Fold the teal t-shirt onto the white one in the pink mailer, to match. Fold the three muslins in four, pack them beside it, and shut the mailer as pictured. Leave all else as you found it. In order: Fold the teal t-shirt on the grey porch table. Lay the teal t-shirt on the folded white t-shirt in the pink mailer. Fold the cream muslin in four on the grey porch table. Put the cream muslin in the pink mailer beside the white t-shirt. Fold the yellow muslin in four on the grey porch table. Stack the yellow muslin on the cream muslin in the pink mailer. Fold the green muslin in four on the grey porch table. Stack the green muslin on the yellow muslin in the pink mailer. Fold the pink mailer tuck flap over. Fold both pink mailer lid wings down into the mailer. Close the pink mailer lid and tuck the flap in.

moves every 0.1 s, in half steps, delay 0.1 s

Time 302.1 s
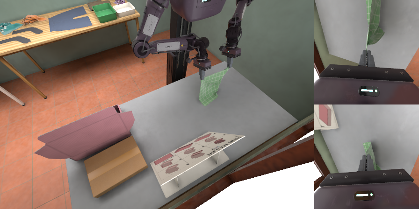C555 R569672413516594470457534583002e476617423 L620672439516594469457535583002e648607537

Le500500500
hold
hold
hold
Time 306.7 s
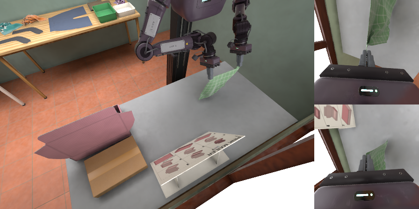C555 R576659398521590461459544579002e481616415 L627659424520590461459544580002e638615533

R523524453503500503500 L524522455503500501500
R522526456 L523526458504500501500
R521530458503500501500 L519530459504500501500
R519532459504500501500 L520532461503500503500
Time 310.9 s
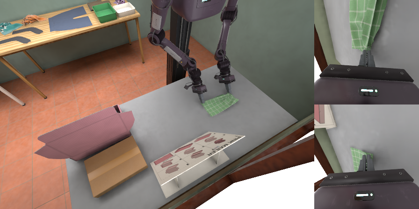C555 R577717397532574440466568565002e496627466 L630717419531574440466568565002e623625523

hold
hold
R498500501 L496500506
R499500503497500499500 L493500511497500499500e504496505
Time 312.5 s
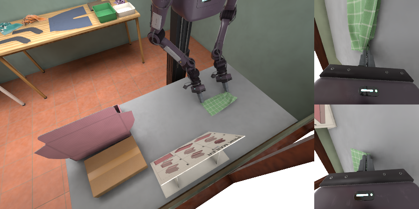C555 R576718398533571438467570563002e496626467 L627718423532571438467570563002e622624525

R501496497501500502500 L501494497505506496500
R502490495503500501500 L502490495510514492500
R504486494503500501500 L502488493514518491500
R504486492503500503500 L504488494516518490500
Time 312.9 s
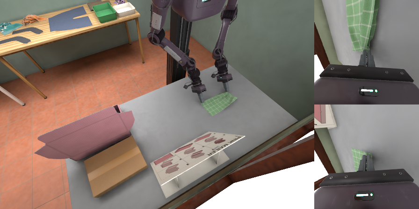C555 R577716397532572439467569564002e496626467 L628716422531573439474568569002e624624525

R504486492505500502500 L505486492517520488500
R505484490505500502500 L505484492517524488500
R505484490505500502500 L504482492517524488500
R505484490505500502500 L503482490519526487500
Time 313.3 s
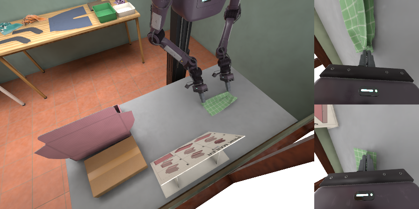C555 R578713395531575441465566566002e496626466 L629713420528578444492560580002e629623524

R505482490 L505484490519526487500e532496484
R504482488503500503500 L505484490517526488500e532494484
R504484488505500502500 L505484490516526486500e527494486
R505484490505500502500 L505484490514524486500e524494485
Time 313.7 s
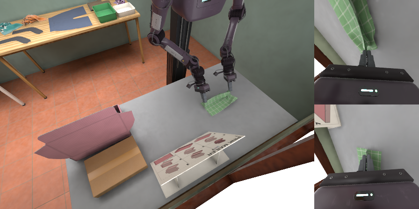C555 R579709393529577444464563568002e496627465 L630709418526583450514548586002e636622521

R505486490505500502500 L503484490513524489500
R505486492504500501500 L504486492511524490500
R505486492503500501500 L504488492509524490500
R505486492503500503500 L504488492509524490500
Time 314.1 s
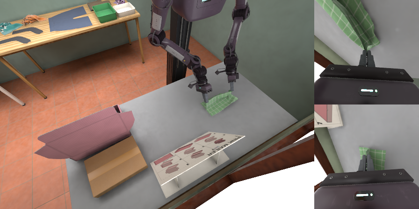C555 R580706391528580447463560571002e497627464 L631706416524585453535538586002e641620518

R505488492505500502500 L504488492507524491500
R503488490 L504488492507524491500
R504488492503500501500 L504490492507526491500
R504488492503500503500 L504488492507528491500
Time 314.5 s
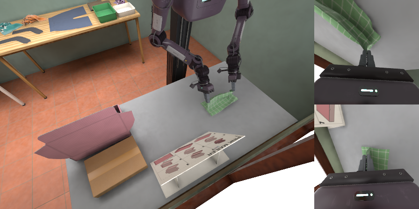C555 R581704388527582449462558572002e498627463 L632704414522586454553529580002e645619517

R503488490503500503500 L504488494509528490500
R503490490504500501500 L504490492509528490500
R504490492504500501500 L503490490507528491500
R502488493 L502490493507530491500
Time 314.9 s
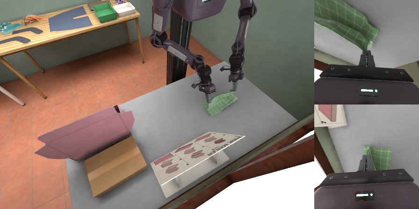C555 R583701386526584452461555574002e499628461 L633702412518588455571520568002e649617515

R502488493503500501500 L504490494507530491500
R504490492503500503500 L504490494507530491500
R505490492 L502490493505530492500e522490485
R504490492503500501500 L502490493505528492500
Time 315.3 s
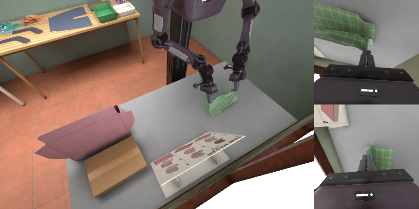C555 R584699384524585453460553575002e501628460 L634699410514589456586511551002e652615513

R502490493504500501500 L504490492505528492500
R504490492503500501500 L502492495505530492500
R504492494503500501500 L502492495505528492500
R502492495503500501500 L502492495504528492500
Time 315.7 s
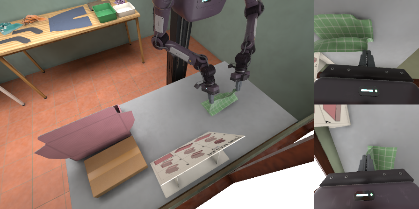C555 R585697382523586455460550576002e502629458 L635698408510590458595504531002e656613510

R502492493503500501500 L502492495504528494500
R502492493503500501500 L502492495502526495500
R502494493503500501500 L504492492502524495500
R502494493503500501500 L502494495502526493500
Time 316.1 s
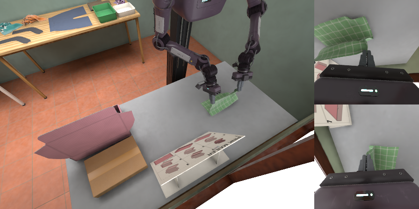C555 R585696381522588457459548577002e504629456 L636696407506591458599498511002e659612507

R502492493503500501500 L502492493500528494500
R502494493503500501500 L504494494498528494500
R502494493503500501500 L504494492498530494500
R502494493503500501500 L502494493497530492500
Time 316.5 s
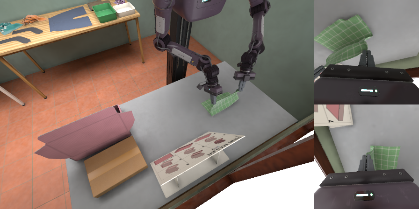C555 R586694379522589459459546578002e505630455 L637695405501590457599494489002e662610505

R504492492503500501500e515500495 L504492494497532492500
R504494492503500501500 L504492494495532493500
R502494495503502501500 L504492492495534493500
R502494493503500501500 L502494495495534493500
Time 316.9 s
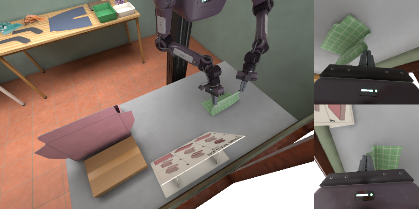C555 R587693377521590461458544579002e508630454 L638694403495589455593488466002e664607504

R502494493503500501500 L504492494495534491500
R502494493503500501500 L504494494493536492500
R502494493503500501500 L504494492494536494500
R502494493503500501500 L504494494494536494500
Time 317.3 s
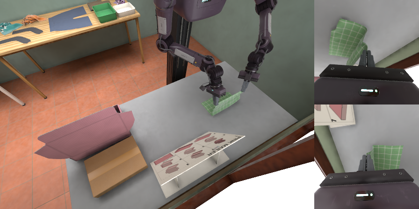C555 R588692375520591463458542580002e509630452 L639692402487588453580481443002e667604503

R502494493 L504494494493536492500
R502494493501500502500 L502494495493536492500e512484485
R502496495503500503500 L502492493494534494500
R502496495 L502494495494532494500
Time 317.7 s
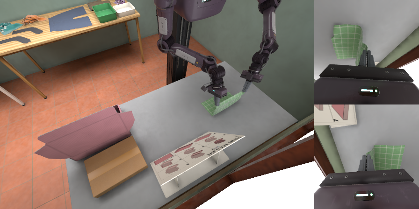C555 R589691374519591464457541581002e511630450 L640691400479586453560474424002e669601500

R500494494 L502496495494532494500
R501496496 L503496497492532495500
R501496496503500501500 L501494496492530495500
R501496496 L501496497494526496500
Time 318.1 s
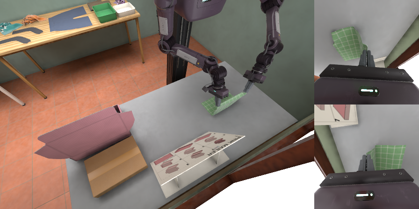C555 R590690372518592465457539581002e512630448 L641690399471584455539467414002e671599497

R501496496 L501496496494524496500
L501496497494522496500
R499498498501500502500 L499494498494520496500
R499498498 L499496498497518497500
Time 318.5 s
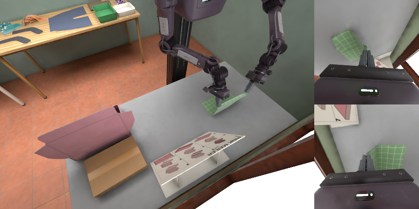C555 R590690371518592466457538582002e513630447 L642690397466583457522462410002e672598495

R499498498502500499500 L499498498497514499500
R499498498 L499498498497510499500
hold
hold
